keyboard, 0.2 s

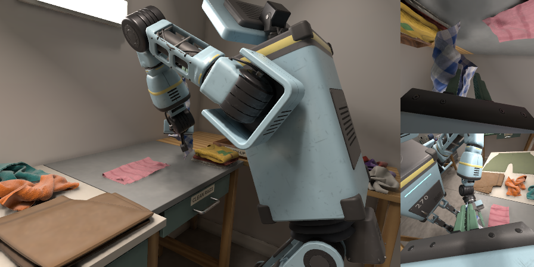R -64 -31 1085, -1 52 -85, -100 0 1, 3. L -85 208 1054, -15 38 92, -99 0 -16, 30. Base. Camera 1192, 1 19 98, 100 -7 0

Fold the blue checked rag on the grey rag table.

L> d1 f4 w2 k1
